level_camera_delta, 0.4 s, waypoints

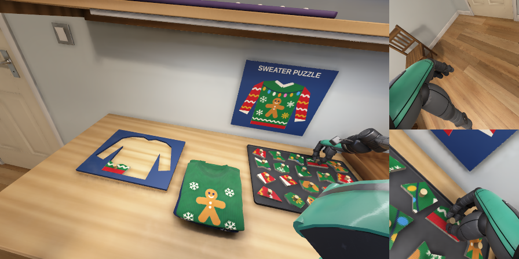R 592 466 519, 0 100 0, 1 0 100, 8, tips 15 35 125, 24 58 126, 7 58 126, -10 40 66, -21 39 59. L -563 328 -186, 0 100 1, 85 0 -53, 96, tips 15 12 123, 21 -106 124, 4 -106 125, -13 -107 122, -28 -104 102. Base. Head -34 27. Camera 494, 5 56 83, 100 -8 0

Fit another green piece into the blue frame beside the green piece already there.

R500492499500500500492t500506498i500497499m500498499r500500498l500500499 L500500500
